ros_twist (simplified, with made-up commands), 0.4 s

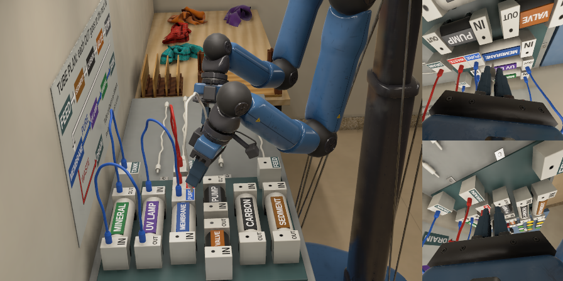R 415 172 168, 13 47 -87, -97 24 -1, 13. L 453 395 163, 41 -7 -91, 40 91 11, 13. Base. Camera 423 1472 848, -1 -88 -48, -100 2 -3

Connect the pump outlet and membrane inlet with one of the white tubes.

right_twist: {linear: {x: -0.001, y: 0.159, z: -0.050}, angular: {x: 0.01, y: -0.03, z: 0.46}}
right_gripper: {position: 0.000}
left_twist: {linear: {x: 0.055, y: 0.193, z: -0.049}, angular: {x: -0.30, y: -0.11, z: 0.26}}
left_gripper: {position: 0.000}
cmd_vel: {linear: {x: 0.000, y: 0.000}, angular: {z: 0.000}}
